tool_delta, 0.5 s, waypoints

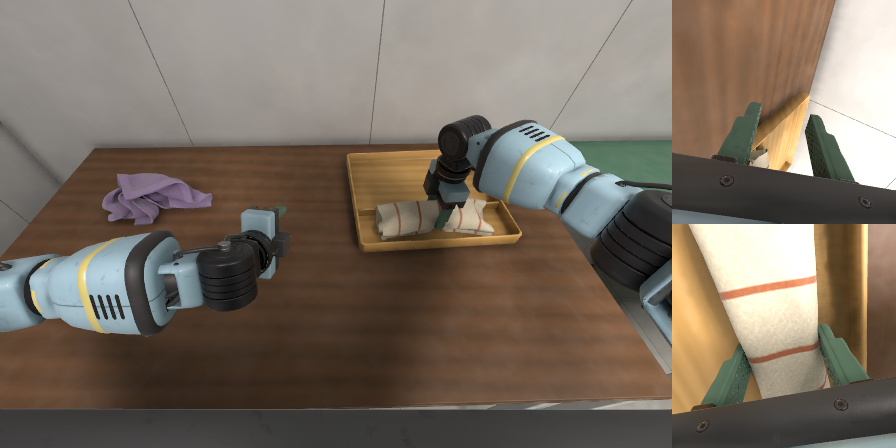R 240 516 467, 0 100 0, 9 0 -100, 60. L -112 437 368, 14 50 85, 6 -86 50, 44. Base. Head 0 50. Camera 560, 0 77 64, 100 0 0

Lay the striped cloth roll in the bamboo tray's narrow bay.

R499521519500499500510 L500500500 B500500500
